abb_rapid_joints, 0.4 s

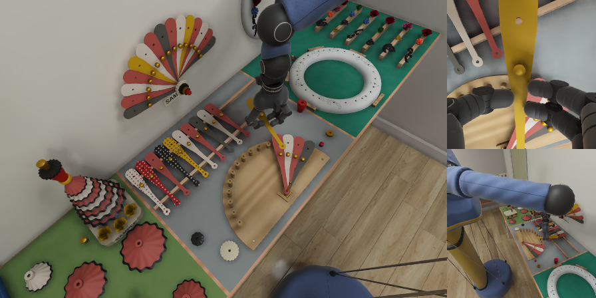R joints 82 44 -116 105 -61 -14 -96, 666 -275 879, 1 -1 -100, -42 -91 0, 14, tips 0 -21 158, 15 16 160, -15 14 160. Torso joints 915. Base. Camera 377 166 1590, 40 -32 -86, -72 -69 -8
MoveAbsJ [82.3,44.2,-115.7,104.9,-61.2,-14.2,-96.3], vmax, fine, tool0;
g_MoveTo 13.5;
Set_thumb [0.0,-20.7,158.5];
Set_index [15.2,16.3,160.2];
Set_middle [-15.2,14.4,159.7];
Set_torso [915.0];
Set_base [0.0,0.0,0.0];

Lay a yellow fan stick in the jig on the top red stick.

MoveAbsJ [80.1,44.3,-116.1,114.8,-62.7,-20.5,-77.8], vmax, fine, tool0;
g_MoveTo 0.0;
Set_thumb [0.0,-19.2,157.3];
Set_index [15.2,14.1,159.0];
Set_middle [-15.2,13.5,159.6];
